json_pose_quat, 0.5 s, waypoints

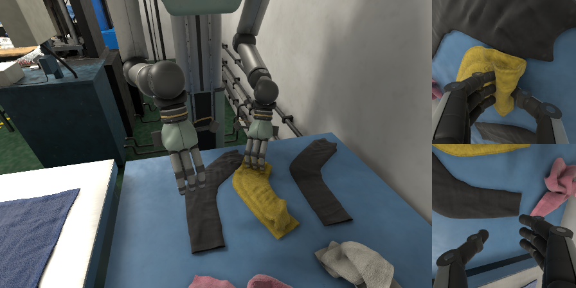R 525 -127 981, 37 6 -93, 92 14 37, 50, tips 0 -35 145, 23 32 146, 0 33 147, -23 33 146. L 397 108 866, 44 -20 -87, -67 57 -47, 20, tips 0 17 143, 23 -20 146, 0 -20 146, -23 -20 146. Base. Camera 898 -130 1378, -77 15 -62, 21 98 -2
{"right": {"position": [0.525, -0.127, 0.981], "rotation": [0.121, 0.638, 0.746, 0.145], "gripper": 0.050, "thumb": [0.000, -0.035, 0.145], "index": [0.023, 0.032, 0.146], "middle": [0.000, 0.033, 0.147], "ring": [-0.023, 0.033, 0.146]}, "left": {"position": [0.397, 0.108, 0.866], "rotation": [0.162, -0.419, 0.872, -0.193], "gripper": 0.020, "thumb": [0.000, 0.017, 0.143], "index": [0.023, -0.020, 0.146], "middle": [0.000, -0.020, 0.146], "ring": [-0.023, -0.020, 0.146]}, "base": [0.000, 0.000, 0.000]}

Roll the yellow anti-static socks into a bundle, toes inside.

{"right": {"position": [0.525, -0.126, 0.981], "index": [0.023, 0.033, 0.146], "middle": [0.000, 0.033, 0.146]}, "left": {"position": [0.399, 0.106, 0.866], "rotation": [0.163, -0.419, 0.871, -0.199], "gripper": 0.015, "thumb": [0.000, 0.014, 0.142], "index": [0.023, -0.017, 0.146], "middle": [0.000, -0.016, 0.146], "ring": [-0.023, -0.016, 0.145]}}
